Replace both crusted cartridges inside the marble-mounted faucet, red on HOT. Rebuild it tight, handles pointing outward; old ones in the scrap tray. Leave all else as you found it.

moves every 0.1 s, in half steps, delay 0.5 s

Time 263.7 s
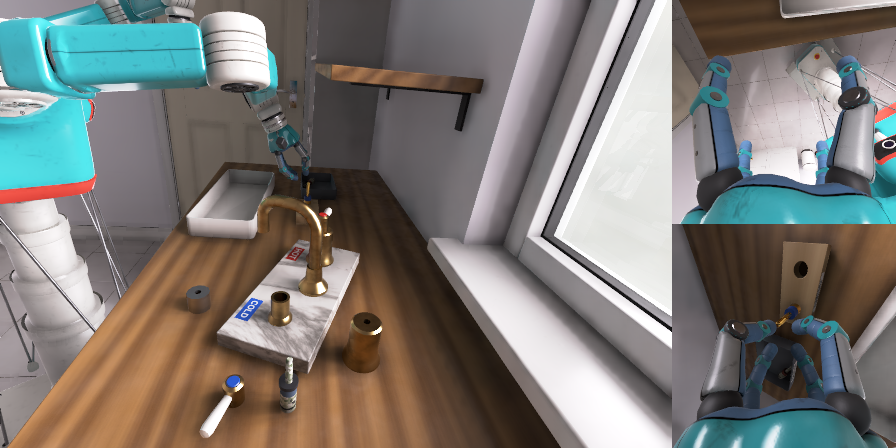C526 R483564463546588508427533559028t500479623i521500623m500521623r480500623e464497388 L394517506500600500567501425126t500573623i573500623m500427623r427500623e334476542

R499508498t500504500i495500500m500495500r506500500
Rt500504501i495500500m500495500r506500500
Rt500504501i495500500m500495500r506500500
Rt500505500i495500500m500495500r506500500
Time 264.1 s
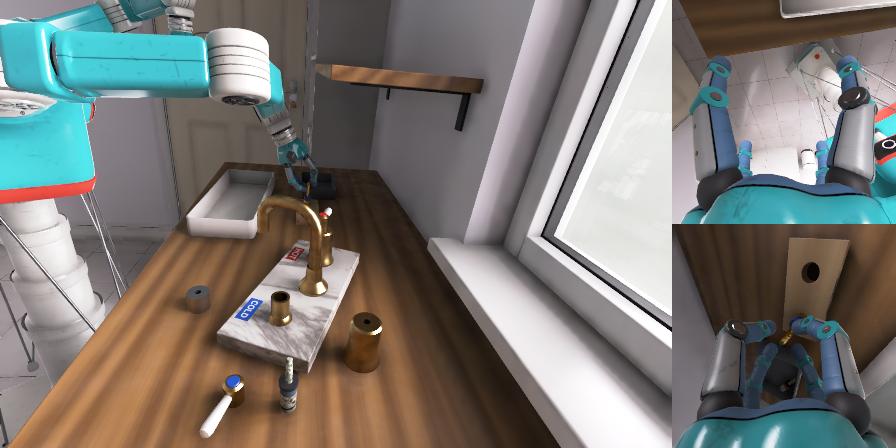C526 R488572464546588508427533559028t500479623i521500623m500521623r480500623e464502390 L395517506500600500567501425126t500573623i573500623m500427623r427500623e334476542

Rt500506500i495500500m500495500r506500500
Rt500506500i494500500m500494500r506500500
Rt500506500i494500500m500494500r507500499
Rt500502499i497500499m500498499r504500498
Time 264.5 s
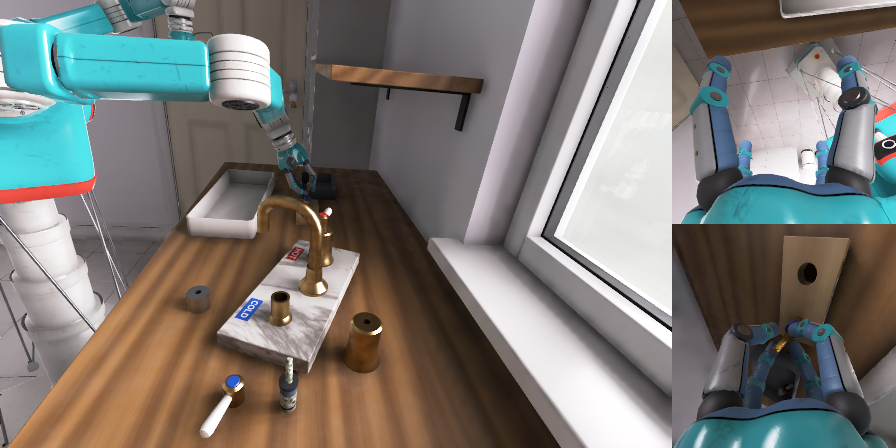C526 R488575464546588508426533559017t500484623i515500623m500515623r486500624e465504390 L394517506500600500567501425126t500573623i573500623m500427623r427500623e334476542

R499498498t500505496i493500495m500493495r509500494
Rt500508494i488500492m500488492r514500491
Rt500510494i485500491m500486491r516500490
R499490498r514500492
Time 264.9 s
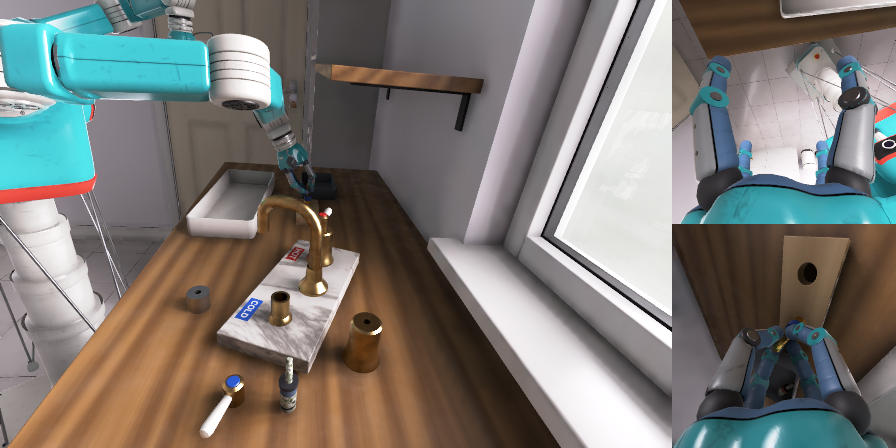C526 R488575464546588508426533559007t500490624i511500624m500510624r491500625e465504390 L394517506500600500567501425126t500573623i573500623m500427623r427500623e334476542

R499480498t500508496m500487493
R497470500i486500492
R497464500
R499448498
